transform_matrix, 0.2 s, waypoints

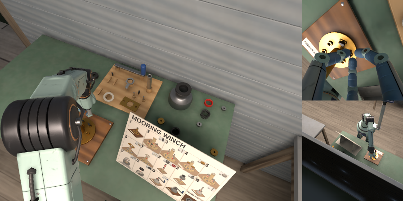R 433 353 110, -11 15 -98, 47 -86 -19, 11, tips 0 -14 146, 12 7 146, -12 6 147. Base. Camera 194 -62 867, 48 18 -86, 40 -91 4
matrix: 0.875 0.471 -0.108 0.433 0.483 -0.862 0.152 0.353 -0.022 -0.185 -0.982 0.110; gripper: 0.011; thumb: 0.000 -0.014 0.146; index: 0.012 0.007 0.146; middle: -0.012 0.006 0.147
base: 0.000 0.000 0.000

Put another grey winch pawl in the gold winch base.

matrix: 0.875 0.471 -0.109 0.433 0.483 -0.863 0.151 0.354 -0.023 -0.184 -0.983 0.109; gripper: 0.012
base: 0.011 0.029 0.000
